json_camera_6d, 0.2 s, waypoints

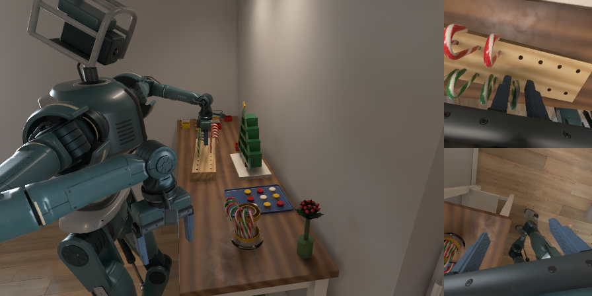R -117 211 620, 3 92 40, -80 26 -54, 96. L -80 -32 1441, -1 91 41, 4 41 -91, 23. Base. Camera 679, -3 -92 -40
{"right": {"position": [-0.117, 0.211, 0.620], "rotation": [0.596, 0.306, -0.742, -0.802, 0.262, -0.536], "gripper": 0.096}, "left": {"position": [-0.080, -0.032, 1.441], "rotation": [0.999, -0.005, 0.037, 0.036, 0.407, -0.913], "gripper": 0.023}, "base": [0.000, 0.000, 0.000]}

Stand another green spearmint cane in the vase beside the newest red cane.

{"right": {"position": [-0.117, 0.211, 0.619], "rotation": [0.596, 0.305, -0.743, -0.802, 0.263, -0.536], "gripper": 0.096}, "left": {"position": [-0.079, -0.031, 1.442], "rotation": [0.999, -0.007, 0.037, 0.036, 0.406, -0.913], "gripper": 0.009}, "base": [0.000, 0.000, 0.000]}
